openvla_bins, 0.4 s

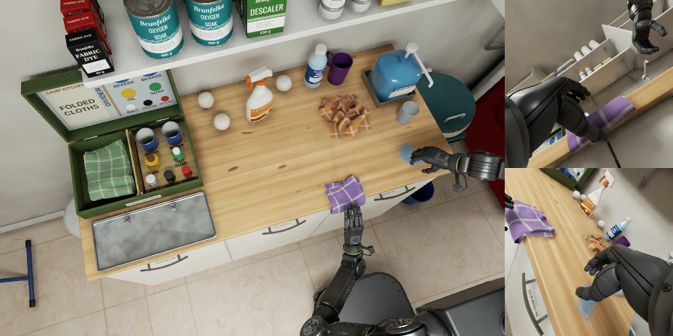R 562 -6 1166, -12 29 95, -76 -65 10, 32, tips 13 17 105, 17 61 105, 3 62 105, -11 62 102, -24 63 91. L 351 148 1213, -12 -91 40, 0 40 92, 70, tips 13 2 104, 18 -80 106, 4 -80 105, -11 -81 102, -23 -80 90. Base. Camera 2077, 1 -37 -93

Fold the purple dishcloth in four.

128 128 128 128 128 128 102 128 128 128 128 128 128 128 128 128 128 128 128 128 128 128 125 119 133 128 128 128 222 128 128 128 128 128 128 128 128 128 128 128 128 128 128 128 128 128 128
